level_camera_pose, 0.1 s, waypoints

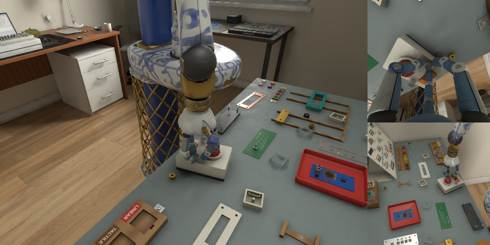R 26 410 458, 0 100 1, -98 0 19, 22, tips 0 -19 147, 16 8 146, -18 10 147. Base. Camera 480, -1 56 83, 100 2 0
R507602364500600501402500519022t500500500i500500500m500500500 B500500500

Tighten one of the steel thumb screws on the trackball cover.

R507599365500600501402500518021t500501499i500499500m501498499
